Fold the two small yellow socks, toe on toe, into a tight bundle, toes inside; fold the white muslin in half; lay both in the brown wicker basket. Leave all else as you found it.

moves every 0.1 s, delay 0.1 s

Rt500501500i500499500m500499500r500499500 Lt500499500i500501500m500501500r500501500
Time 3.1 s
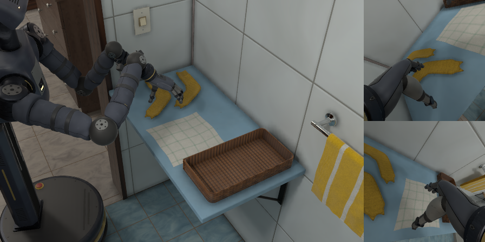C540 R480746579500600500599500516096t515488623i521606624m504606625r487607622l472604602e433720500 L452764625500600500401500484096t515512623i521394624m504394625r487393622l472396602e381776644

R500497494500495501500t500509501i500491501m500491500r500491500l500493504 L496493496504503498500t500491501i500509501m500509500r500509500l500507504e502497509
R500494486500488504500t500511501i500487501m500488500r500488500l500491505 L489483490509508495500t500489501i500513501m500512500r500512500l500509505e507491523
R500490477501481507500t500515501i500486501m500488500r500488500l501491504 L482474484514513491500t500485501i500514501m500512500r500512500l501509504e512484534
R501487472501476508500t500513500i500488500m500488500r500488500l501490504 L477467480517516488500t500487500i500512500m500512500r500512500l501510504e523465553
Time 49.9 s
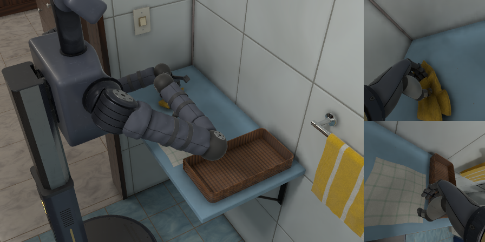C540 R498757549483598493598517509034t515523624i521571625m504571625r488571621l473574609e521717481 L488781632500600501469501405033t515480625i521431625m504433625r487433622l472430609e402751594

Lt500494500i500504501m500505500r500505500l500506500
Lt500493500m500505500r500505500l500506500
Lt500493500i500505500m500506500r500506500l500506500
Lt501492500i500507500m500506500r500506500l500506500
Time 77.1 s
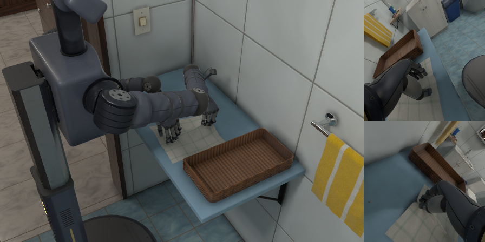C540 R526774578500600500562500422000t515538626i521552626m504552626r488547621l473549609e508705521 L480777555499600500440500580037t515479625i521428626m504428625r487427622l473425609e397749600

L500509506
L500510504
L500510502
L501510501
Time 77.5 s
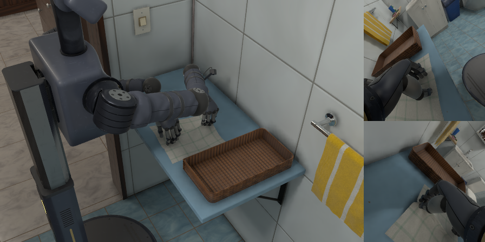C540 R526774578500600500562500422000t515538626i521552626m504552626r488547621l473549609e508705521 L480781557500600500440500580037t515479625i521428626m504428625r487427622l473425609e395749601

L500507500
hold
L500502500
L500502500t500499500
Lt500496500i500503500m500502500r500502500l500502500
Lt500493500i500507500m500505500r500506500l500505500
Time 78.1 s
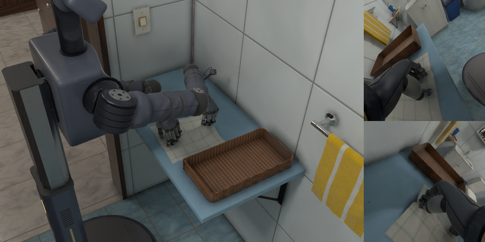C540 R526774578500600500562500422000t515538626i521552626m504552626r488547621l473549609e508705521 L480782557500600500440500580037t515480625i521428626m504428625r487427622l473425609e395749601

Lm500505500l500505500
Lt500493500i500507500m500505500r500506500l500505500
Lt500494500i500507500m500505500r500506500l500505500
Lt500494500i500507500m500505500r500506500l500505500
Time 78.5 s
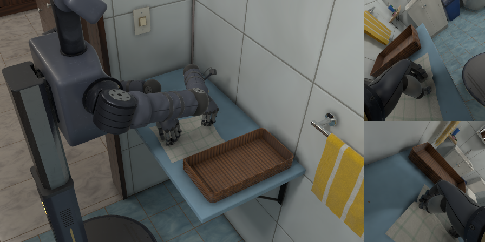C540 R526774578500600500562500422000t515538626i521552626m504552626r488547621l473549609e508705521 L480782557500600500440500580024t515473625i521435626m504434625r487434622l472431609e395749601

Lt500494500i500507500m500506500r500506500l500505500
Lt500493499i500507499m500506499r500506500l500505500
Lt500493499i500508499m500506500r500506500l500505500
Lt500493499i500507499m500505500r500506500l500505500
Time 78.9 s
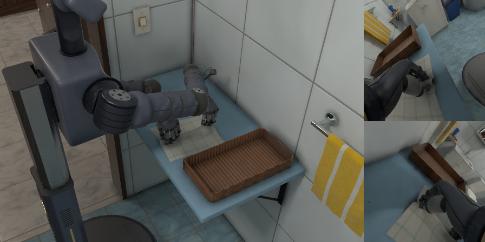C540 R526774578500600500562500422000t515538626i521552626m504552626r488547621l473549609e508705521 L480782557500600500440500580010t515467625i521443626m504441625r487441622l472437609e395749601

Li500505500m500505500r500506500l500505500
Lt500496500i500505500m500505500r500506500l500505500
Lt500495500i500505499m500505500r500506500l500505500
Lt500494500i500505499m500506500r500505499l500505500
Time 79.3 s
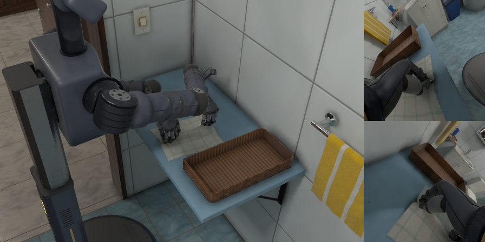C540 R526774578500600500562500422000t515538626i521552626m504552626r488547621l473549609e508705521 L480782557500600500440500580001t515463625i521448626m504446625r487448622l472443609e395749601

Lt500498499i500503499m500506499l500505500
Lt501493498i500504498m501503498l501505500
Lt501489496i499508497m501503498r500501500
Lt501489497
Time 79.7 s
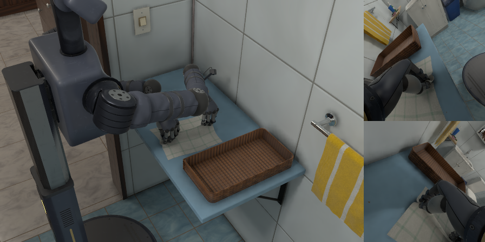C540 R526774578500600500562500422000t515538626i521552626m504552626r488547621l473549609e508705521 L481782557501600500440500580000t515464625i522449626m503450626r487452621l472449609e395749601

Ll500501500
L499495500
L499486499
L500481494
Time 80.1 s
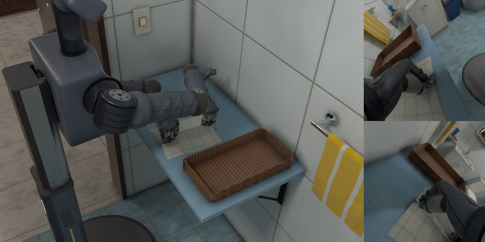C540 R526774578500600500562500422000t515538626i521552626m504552626r488547621l473549609e508705521 L480781557500600500440500580000t515463625i521449626m504449626r487453622l473451609e395749601

L499483487
L499489488
L499495494
hold
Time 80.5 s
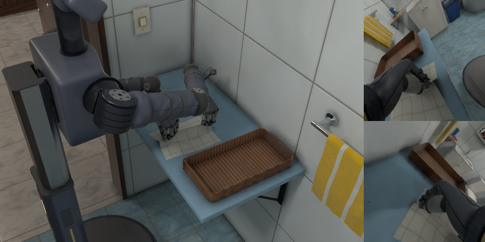C540 R526774578500600500562500422000t515538626i521552626m504552626r488547621l473549609e508705521 L480774553500600500440500580000t514463625i521449626m504449626r487452622l472451609e397749600

hold
hold
R501484500 L500485500
R504469500500500499500 L503469500499500500500e513498501
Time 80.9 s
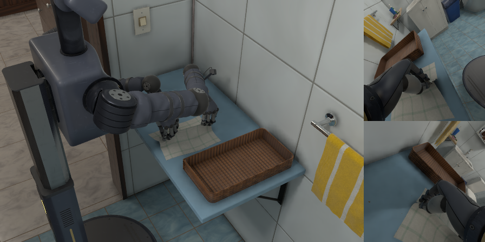C540 R526774578500600500562500422000t515538626i521552626m504552626r488547621l473549609e509704521 L480774553500600500440500580000t514463625i521449626m504449626r487452622l472451609e398749601

R513462501500500498500 L512462501498500498500
R523462502500499496500 L522462502497499497500
R532464503499498495500 L532464504495498496500
R538468503499497494500e507475502 L538469504494498495500
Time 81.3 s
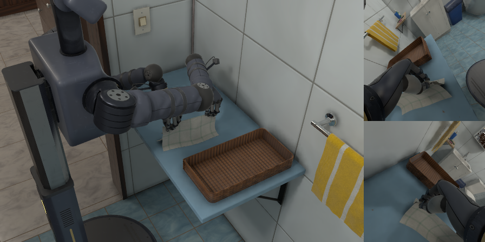C540 R533758579504600500563498423000t515538626i521552626m504552626r488547621l473549609e513696520 L487757553504600496440505580000t514463625i521449626m504449626r487452622l472451609e410746601

R541473500500497494500 L541474501494498494500
R543479495500498494500 L543480495495498494500e531486504
R543491486500498494500 L543491487495498495500e529481512
R541503480500497495500 L542502480496498496500e527480512
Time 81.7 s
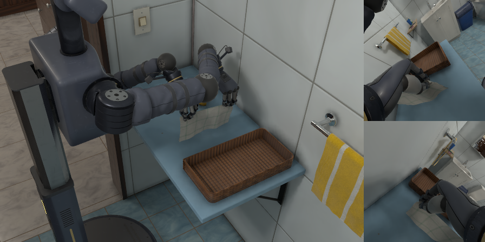C540 R549748578511599500565492425000t514538626i521552626m504552626r488547621l473549609e516689520 L503748553511599489439515577000t514463625i521449626m504449626r487452622l472451609e421743601

R538511475500498496500 L539512475496498496500e524483506
R534515471500499496500 L535517472497498496500e521492493
R529518468500498496500 L530519469497498496500e517501479
R525519467500498497500 L526519466497499496500
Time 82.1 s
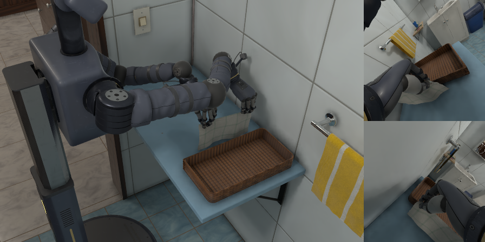C540 R568752566518598500567487427000t514538626i521552626m504552626r488547621l473549609e523691508 L522752542517597483438523574000t514463625i521449626m504449626r487452622l472451609e434736600

R522519466500499498500 L522520465498499497500
R519520466500499498500 L519521466498499498500
R517520468 L517522467499499498500e514498480
R516519470 L516522469e517491489
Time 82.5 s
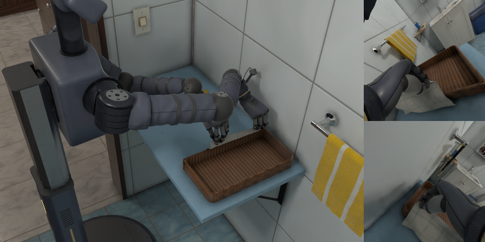C540 R576760553521598500568485428000t514538626i521552626m504552626r488547621l473549609e526694498 L531759529520596480438528573000t514463625i521449626m504449626r487452622l472451609e439737591

R515519472 L515521471e519487491
R515519474 L514520473e519485490
R514518476 L513519475e519485489
R512517477 L511518477e518485488
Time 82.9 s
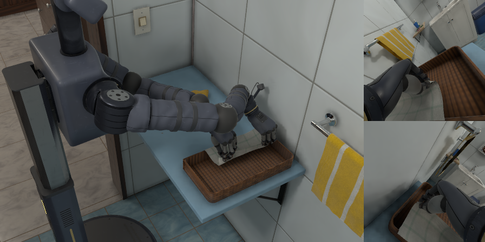C540 R583768541521598500568485428000t514538626i521552626m504552626r488547621l473549609e528697489 L538768516521596481437528573000t514463625i521450626m504449626r487452622l472451609e447731586

R511515480 L510517479e516487486
R510512483 L509514483e513489485
R505507490 L505509490e507494490
hold
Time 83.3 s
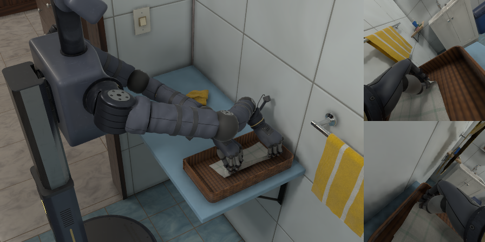C540 R589776531521598500568485428000t514538626i521552626m504552626r488547621l473549609e528700483 L543775506521596481437528573000t514463625i521449626m504449626r487452622l472451609e455725579

R499500500 L500501500
hold
hold
Li499506498m500502499
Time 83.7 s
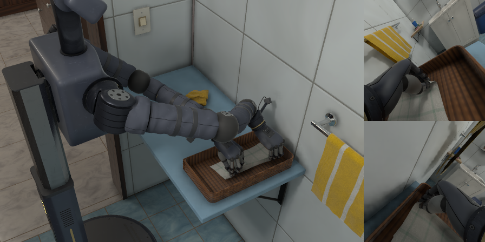C540 R588776531522598500568485428000t514538626i521552626m504552626r488547621l473549609e528700483 L543776506521596481437528573000t514463625i521449626m504449626r487452622l472451609e455725579

Rt501505497i500499499m500501499r499505501l499505501 Lt501495498i500501499m500498499r500496500l499495501
R500499501t501495499i500509501m500509500r499515502l498511501 Lt501504499i500488502m500490500r500487500l498489501e502497503
Rt501489499i499509499m500513500r499518500l500515500 Lt501510499i500484500m500487499r500484501l499483500
Rt500487499i499516500m500514500r500513500l500513500 Lt501511500i500482501m500486500r501489500l500482500
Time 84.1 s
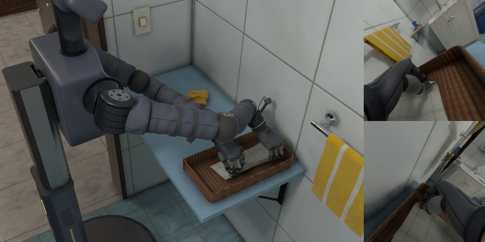C540 R589776531521598500568485428000t515538625i522554626m504554625r487552622l472554610e528700483 L543776506521596481437529573001t514464625i521450626m504446625r487448622l472447610e455724579

R500500500t500491500i500510499m500508500r501508499l501507499 Lt500508500r501491499l503493499
Rr501505500l500507499 Li500495498l501495499
Li500499499m500499500
hold
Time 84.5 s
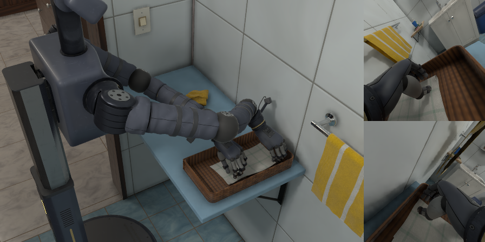C540 R589776531522598500568485428026t515526624i521567626m504567625r487566622l472566609e528700483 L543776506521596481437528573026t515473624i521433626m504432625r488434621l473433609e456724580

Ll500499500
R499497501 L499497500
R498483503 L498482503e505488514
R497468506 L497468506e509477526
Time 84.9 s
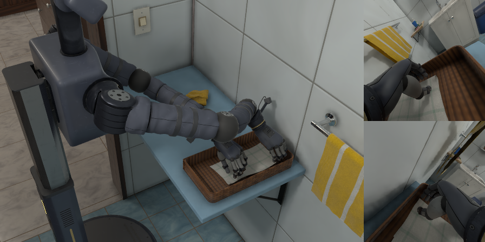C540 R589775531521598500568485428026t515526625i521568625m504567625r488568622l472570609e529700483 L543775506521596481437528573026t515474624i521432625m504432625r488433621l472430609e456724580

R497462508e506479496 L495463508e509475527
R497465508e505480497 L495466507e508476522
R498479505501500500500 L497479504e505483513
R499494501 Le502493505
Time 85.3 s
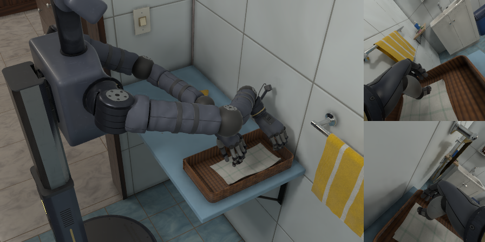C540 R587759535522598501568485428026t515526625i521568625m504567625r488568622l472570609e531691481 L542759509522596481437529572027t515474624i521432625m504432625r488433621l472430609e460713591

R500500499500500500500 L500500499
hold
hold
R499500501
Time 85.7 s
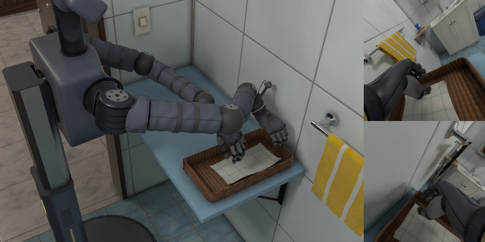C540 R587759535522598501568485428026t515526625i521568625m504567625r488568622l472570609e531691481 L541759509521596481437528573027t515474624i521432625m504432625r488433621l472430609e460712592

R499500501
R499500501
L500500500
hold
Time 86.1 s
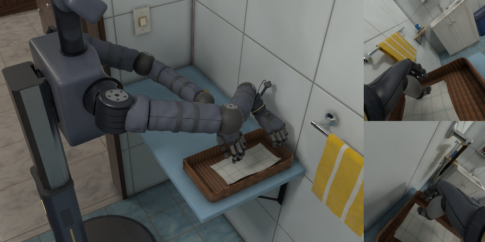C540 R587759535522598501568485428026t515526625i521568625m504567625r488568622l472570609e531691481 L541759509521596481437528573027t515474624i521432625m504432625r488433621l472430609e460712592

hold
R494496492500498501500 L496497516501493501500t500509500i500492500m500492500r500491500l500491500
R489492482500496502500 L493495533501484502500t500517500i500483500m500483500r500483500l500483500
R484488473500494502500 L491493547501477503500t500524500i500476500m500478500r500477501l500480499
R481485469500492503500 L489492554502474503500t500527500i500474500m500475500r500478501l500480496
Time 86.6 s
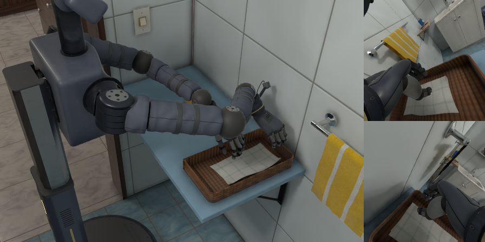C540 R585758531520598501570486430026t515526625i521568625m504567625r488568622l472570609e532690476 L540758516522596484429527565041t515481624i521425626m504425625r488425621l472422609e457713597

R480484466499492503500e499485454 L489491559502472504500t500522499i500480499m500476500r500476500l500483494
R480485466499492503500e496486456 L489491559502471504500t500515498
R480486467499492504500e493487456 L490491560501471504500i500494498l500493496
R480487467499492504500e490488456 L490492560501471505500i500496499l500496498
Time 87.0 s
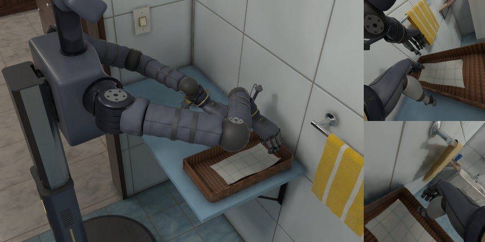C540 R576751517517599503579489439026t515526625i521568625m504567625r488568622l472570609e532684456 L535754541521598495408522531096t515509624i521398625m504396626r488396622l472399604e446718609

R481487467499492503500e487490457 L489494560500471505500
R480489467499492503500e484492457 L489497560500471505500l500499500
R480491467499492504500e482491459 L489503560499471505500
R480494466499492504500 L488508560499471505500
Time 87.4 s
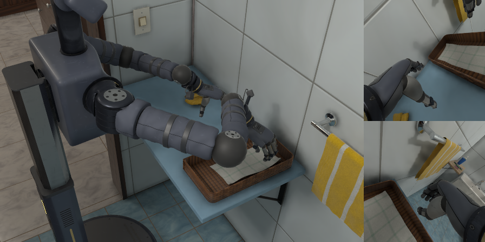C540 R567746503512599503586492450026t515526625i521568625m504567625r488568622l472570609e526680437 L530751568515599503402516489096t515512623i521394624m504394625r488393622l472395602e438719617

R480496466499492503500 L488511561499471505500
R480497467499492503500 L489512560498471504500e488501508
R480497467498492503500 L488514559497471504500e489500508
R480497467498492503500 L488514560497471504500e491501506
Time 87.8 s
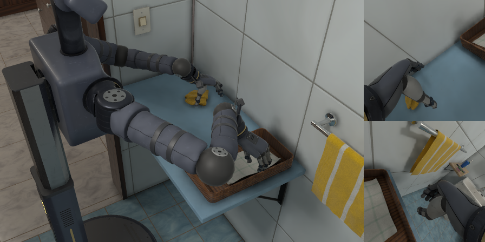C540 R558744488506600503592495461026t515526625i521568625m504567625r488568622l472570609e516677419 L525756594507600504415509447096t515512623i521394624m504394625r488393622l472396602e431721621

R481498468498492503500 L489513559497472503500e493501504
R482498469499492503500 L489513557498473502500e495499504
R484498474499493502500 L490511547498478502500
R488499480499495502500 L492508535498483501500
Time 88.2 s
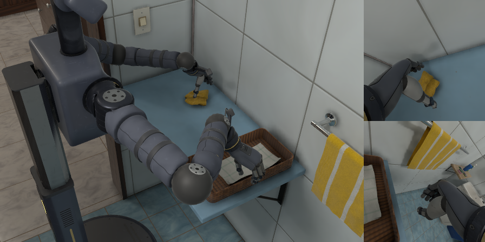C540 R550742474502600501596498473026t515526625i521568625m504567625r488568622l472570609e501676405 L520762620502600501445502417096t515512623i521394624m504394625r488393622l472396602e428721623

R494500490 L496504519499491501500
R498500497 L499501506500497501500
hold
L501500499
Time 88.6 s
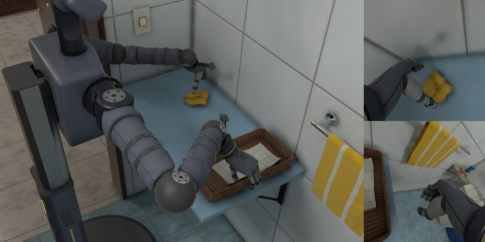C540 R546742468500600500597500477026t515526625i521568625m504567625r488568622l472570609e494675400 L517764630500600499459499409096t515512623i521394624m504394625r488393622l472396602e427721624

hold
hold
R501499500
R501500499
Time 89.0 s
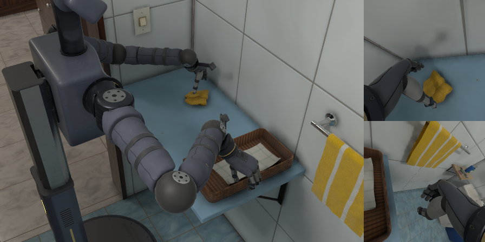C540 R546742468500600500597500477026t515526625i521568625m504567625r488568622l472570609e494675400 L517764629500600499459499409096t515512623i521394624m504394625r488393622l472396602e428721624

R501500499
hold
hold
hold
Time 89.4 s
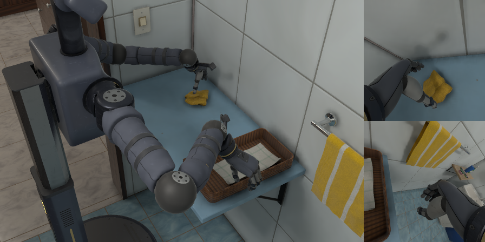C540 R547742468500600500597500477026t515526625i521568625m504567625r488568622l472570609e494675400 L517764629500600500459499409096t515512623i521394624m504394625r488393622l472396602e428721624

L498511500500493500500
L495522499501486500500
L495526498501485500500
L497523500500488499500
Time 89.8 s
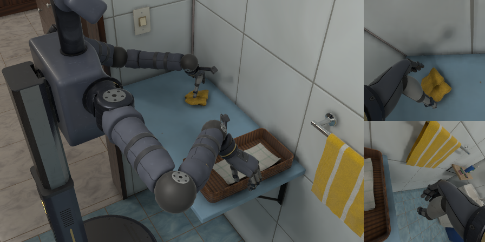C540 R547742468500600500597500477026t515526625i521568625m504567625r488568622l472570609e494675400 L516771629500600500474500404096t515512623i521394624m504394625r488393622l472396602e429724619

L498521500500492499500
L499518500500496500500
L499516500
L499513500
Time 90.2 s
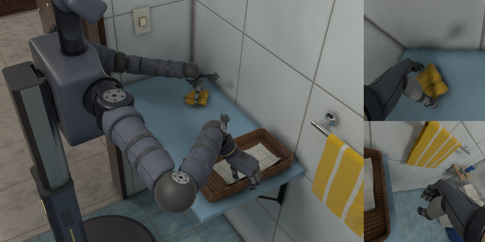C540 R547742468500600500597500477026t515526625i521568625m504567625r488568622l472570609e494675400 L515779629500600500481500402096t515512623i521394624m504394625r488393622l472396602e430727616

L500508500
hold
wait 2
Lt500487501i500508501m500508500r500508500l500506503
Lt500483501i500512501m500512500r500512500l500508504
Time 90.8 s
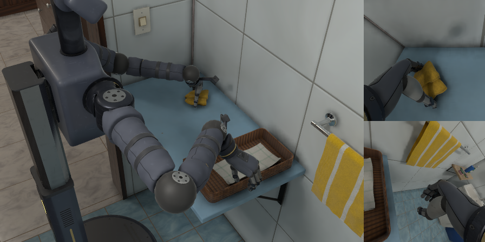C540 R547742468500600500597500477026t515526625i521568625m504567625r488568622l472570609e494675400 L515781629500600500481500402096t515512623i521394624m504394625r488393622l472396602e430728615

Lt500485501i500513501m500512500r500511500
Lt500488500i500512500m500512500r500511500l500505502
Lt500487500i500512500m500512500r500511500l500509503
Lt500487500i500511500m500512500r500511500l500516503
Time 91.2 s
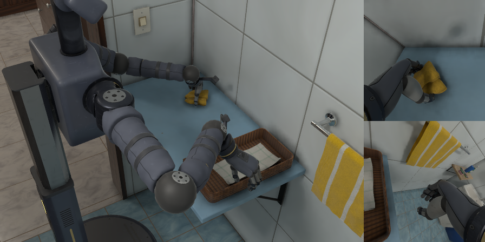C540 R547742468500600500597500477026t515526625i521568625m504567625r488568622l472570609e494675400 L515781629500600500481500402072t515495624i521409626m504407625r488406622l472404606e430728615

Lt500488500i500512500m500512500r500511500l500519502
Lt500490500i500512500m500512500r500512500l500514501
Lt500491500i500512500m500512500r500512500l500511500
Lt500498500i500502500m500501500l500503500
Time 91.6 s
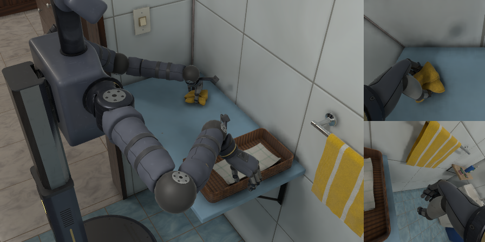C540 R547742468500600500597500477026t515526625i521568625m504567625r488568622l472570609e494675400 L515781629500600500481500402039t515479624i521426626m504424626r488423622l472425609e430727615

Lt501484496i499509498m500505498r500507500l501504500
Lt500499500i500502500m500502500r500505500l501503500
Lt501486497i500510498m500507499r500506500l500505500
Lt500504502i500500501m500501501r500501500l500501500
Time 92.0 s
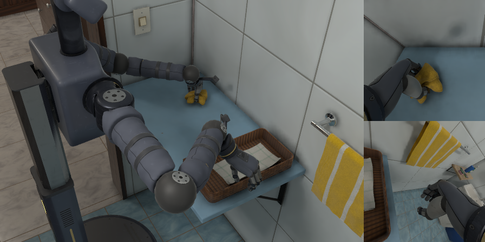C540 R547742468500600500597500477026t515526625i521568625m504567625r488568622l472570609e494675400 L515781629500600500481500402025t515471623i521432625m504429625r488431622l473430609e430727615

Lt501494499i500504500m500502500r500504500l500503500
Lt499507502i500497501r500498500l500498500
Lt499506501
Lt499508501
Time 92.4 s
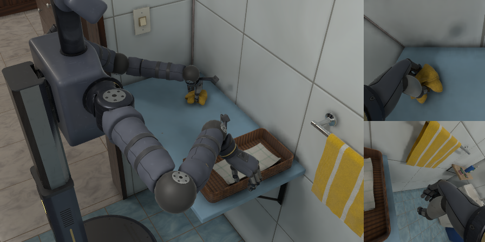C540 R547742468500600500597500477026t515526625i521568625m504567625r488568622l472570609e494675400 L515781629500600500481500402021t516469624i521434625m504432625r488434622l472432609e430727615

Lt500503500
Lt501500500
Lt500498500
Lt500498500
L500494500
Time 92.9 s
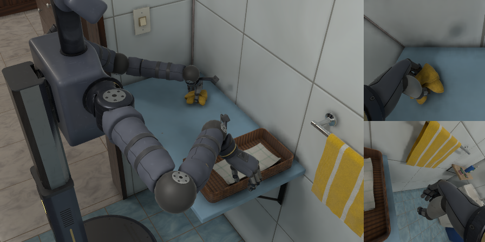C540 R547742468500600500597500477026t515526625i521568625m504567625r488568622l472570609e494675400 L515781629500600500481500402028t515475625i521432626m504432625r488431622l472430609e430727615

L500483500e501493507
L500474496501502500500
L501470489501505500500
L501470479501509500500
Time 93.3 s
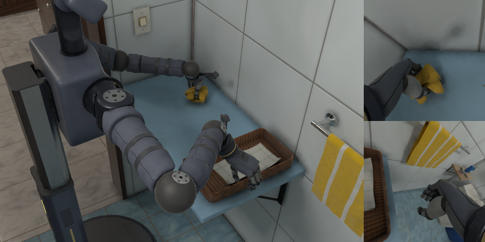C540 R547742468500600500597500477026t515526625i521568625m504567625r488568622l472570609e494675400 L516773628501600501479501402028t515474625i521432626m504432625r488431622l472430609e430725618

L503472469501514500500
L503477465501515500500
L502481468501514500500
L502487478500510500500
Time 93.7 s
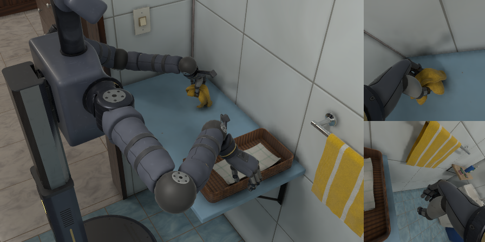C540 R547742468500600500597500477026t515526625i521568625m504567625r488568622l472570609e494675400 L517762615501600503461503408027t515474625i521432626m504432625r488431622l472430609e430724619

L501495490500504500500
Le501497502
hold
hold
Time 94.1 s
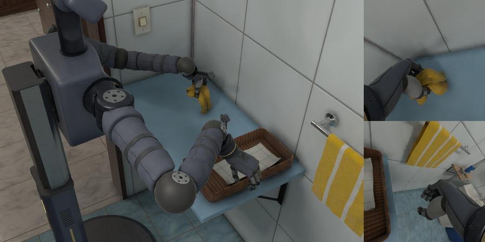C540 R547742468500600500597500477026t515526625i521568625m504567625r488568622l472570609e494675400 L517760611501600503455503411027t515474625i521432626m504432625r488431622l472430609e431723619

hold
hold
hold
hold
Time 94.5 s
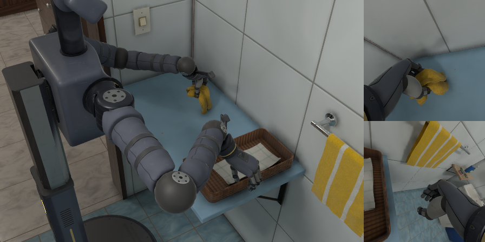C540 R547742468500600500597500477026t515526625i521568625m504567625r488568622l472570609e494675400 L517760611501600503455503411027t515474625i521432626m504432625r488431622l472430609e431723619

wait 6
R499498500 L500497500
R499492500e500492500 L500491500e499492500
R500483500e500483500 L500483500e499483500
R500477500e500478500 L499477500e499478500
